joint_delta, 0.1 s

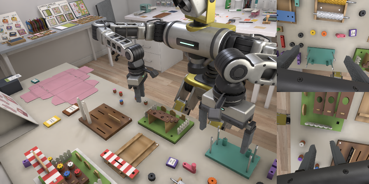R joints 102 33 -99 124 -83 82 -31, 329 -79 104, 0 1 -100, 86 50 0, 35. L joints 110 73 -92 110 -79 104 -142, 380 344 197, 0 0 -100, 0 -100 0, 110. Torso joints 296. Base. Camera 770 544 617, -48 -69 -54, -77 63 -12

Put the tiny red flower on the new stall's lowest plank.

R497613489559478511349500 L500500500500499500500500 B500500500
